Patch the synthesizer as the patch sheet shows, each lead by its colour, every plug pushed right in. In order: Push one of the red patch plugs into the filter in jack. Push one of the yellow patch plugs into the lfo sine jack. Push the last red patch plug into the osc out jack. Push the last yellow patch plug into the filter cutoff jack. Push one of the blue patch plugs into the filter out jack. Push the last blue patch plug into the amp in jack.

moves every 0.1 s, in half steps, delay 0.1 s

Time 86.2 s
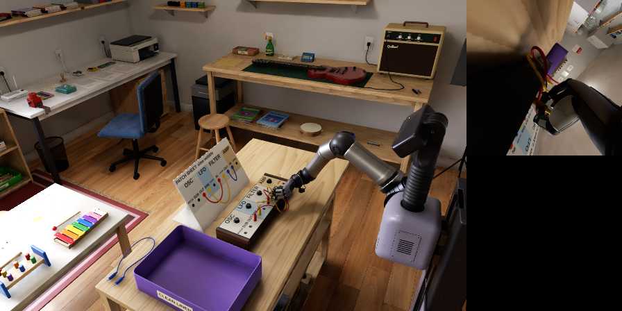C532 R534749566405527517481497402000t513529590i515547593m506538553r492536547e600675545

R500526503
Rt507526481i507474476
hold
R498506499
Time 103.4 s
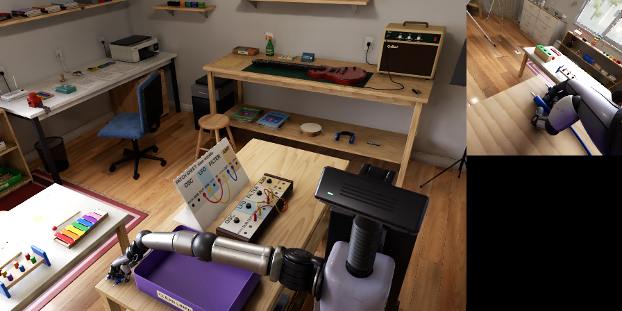C532 R384769469491593464403500525005t515526590i515550591m506536563r492534555e473705446

Rt501513494i503488493m500500498r500500498
Rt503521487i505481485m500500497
Rt503523485i505480484m500500497r500500497
Rt503523486i505479484m500500497
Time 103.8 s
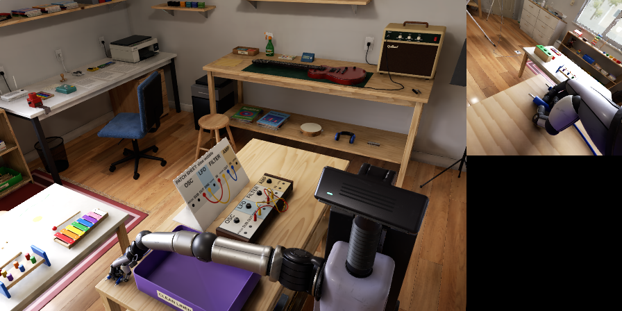C532 R384769469491593464403500525000t515529588i516547590m506536560r492534554e473705446

R504492495m500500497r500500498
R504478495r500500498
R503462497t504520487i505480485m500500497r500500498
R504454498t504517490i504483488r500500498
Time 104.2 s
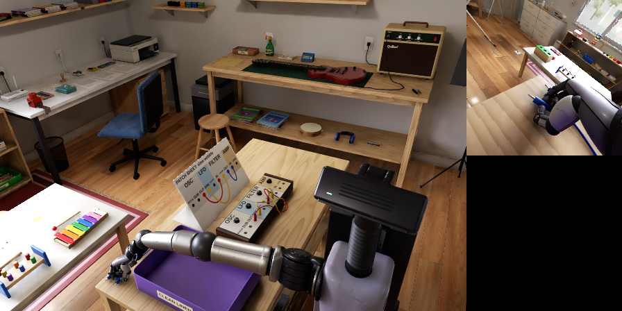C532 R384768469491593464403500525000t514530589i516547591m506537557r492534551e472704445

R504460498t503513494i503486492m500500497r500500498
R504474498t502509496i502490494r500500498
Ri502489494m500500498r500501498
Ri502489493m500501498
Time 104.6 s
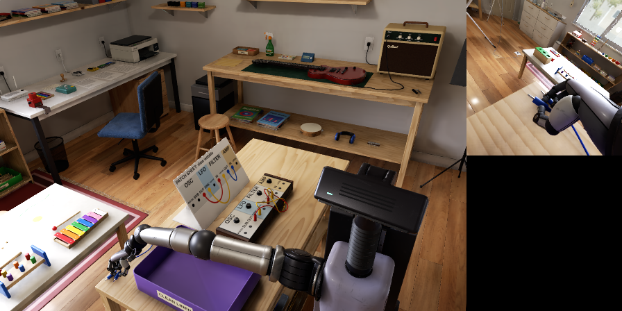C532 R384762469491593464403500525000t515529589i516547591m506537554r492534549e472699443

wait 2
Rr499501499
hold
R500496497
R500492497502498501500
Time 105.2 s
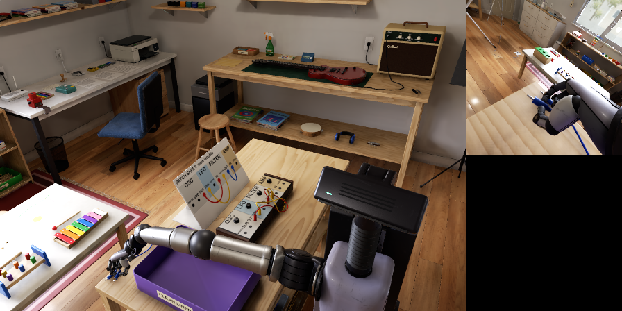C532 R384762469491593464403500525001t514529589i517547591m506538552r491536547e472699443

R497486495505498504500
R494478495505496507500
R491468492508496509500e500480497
R490460494509494511500
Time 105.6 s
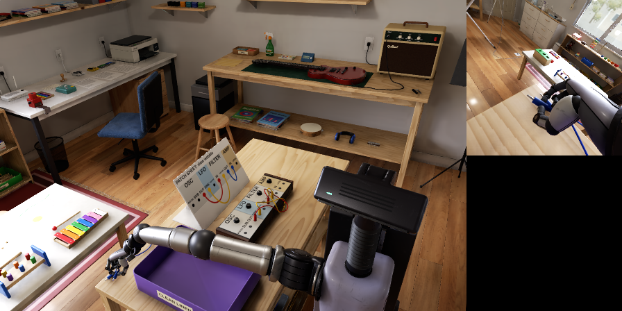C532 R383760468489593466403497523001t514529589i517547591m506538552r491536547e472698442

R488452489514492512500
R488444489517492515500
R486434488518490516500t503510495
R485424487521488516500
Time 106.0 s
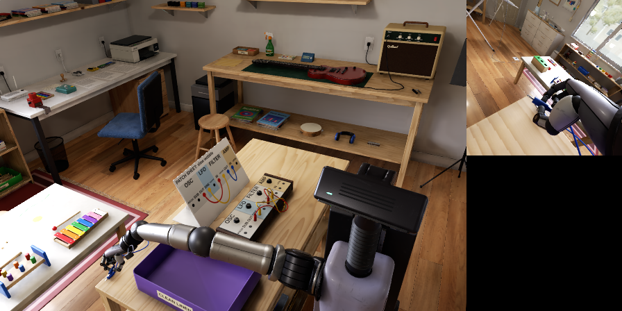C532 R381752467484595472402489519001t514529589i517547591m506538552r491536547e472693440

R485414487524486518500
R485406487528486519500
R486396485530486521500
R489390485532484521500
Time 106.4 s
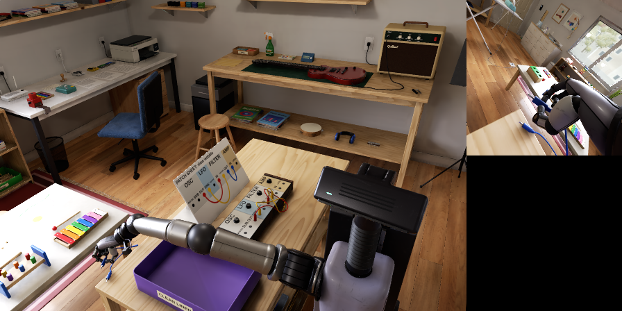C532 R377738466475596484403476508001t515529589i517547591m506538552r491536547e472685435

R493386483535482520500e518448473
R499382483538482520500e522444474
R505380483539484519500e524444473
R510378485541484517500
